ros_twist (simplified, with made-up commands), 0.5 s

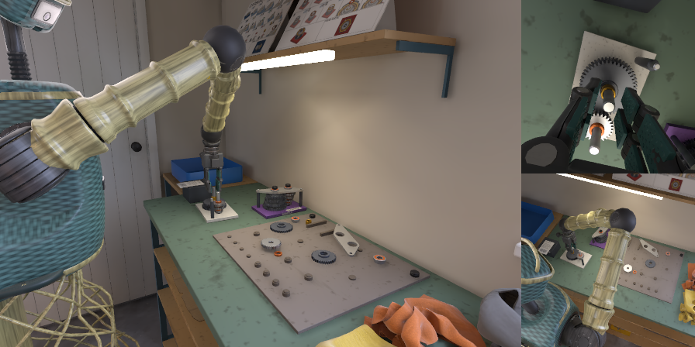R 600 229 107, 0 1 -100, 100 -3 0, 29. Base. Camera 236 -998 499, 42 87 -26, 90 -43 0

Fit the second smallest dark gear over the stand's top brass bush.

twist: {linear: {x: 0.054, y: -0.101, z: 0.070}, angular: {x: 0.00, y: 0.00, z: 0.00}}
gripper: {position: 0.046}
cmd_vel: {linear: {x: 0.000, y: 0.000}, angular: {z: 0.000}}
